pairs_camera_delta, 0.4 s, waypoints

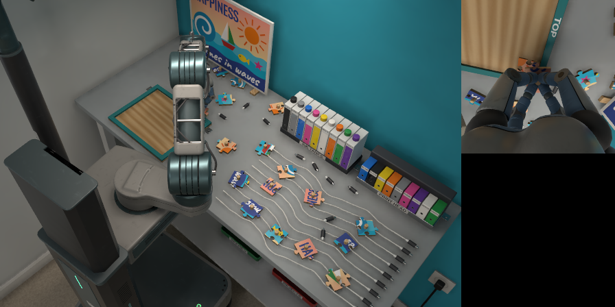R -113 -165 1682, 0 63 77, 96 -22 18, 7, tips 0 -12 157, 12 0 157, 0 13 157, -13 0 157. Base. Camera 1270, 1 -63 -77

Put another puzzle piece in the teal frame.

position x=-53 y=-5 z=+16 rotation rx=+0.4 ry=+8.8 rz=+11.3 grip=-7 thumb thumb_x=+0 thumb_y=+9 thumb_z=-5 index index_x=-14 index_y=+0 index_z=-8 middle middle_x=+0 middle_y=-14 middle_z=-8 ring ring_x=+15 ring_y=+0 ring_z=-8 | base forward=+0 left=+0 turn_left=+0.0
